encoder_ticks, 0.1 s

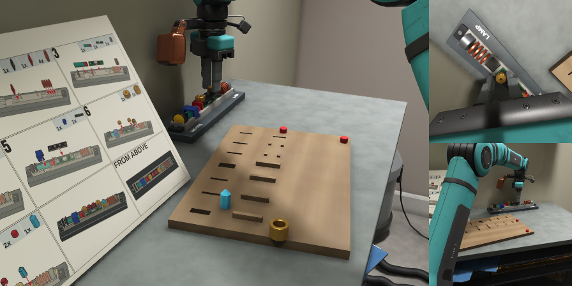R joints 25 30 72 0 77 -102, 868 -375 67, 0 0 -100, -97 22 0, 26. Camera 218 395 358, 58 -71 -40, -77 -64 1
2332,2394,2866,2050,2926,886,26

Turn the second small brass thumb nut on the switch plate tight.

2333,2395,2863,2050,2930,862,26
